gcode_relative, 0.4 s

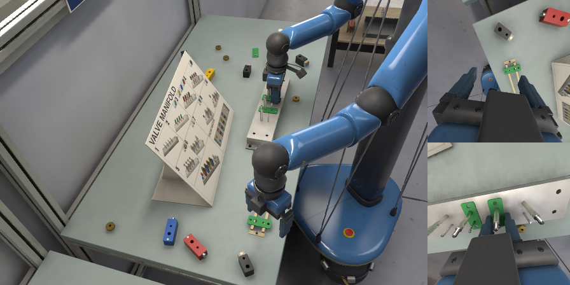R 284 -183 53, 0 0 -100, -69 -73 0, 28. L 597 277 139, 0 0 -100, 30 -96 0, 94. Base. Camera 866 688 953, -24 -64 -73, -90 43 -9

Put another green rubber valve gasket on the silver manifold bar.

T1 G91 G1 X-0.2 Y0.2 Z-5.2 A0.0 B0.0 C0.0 S42.6
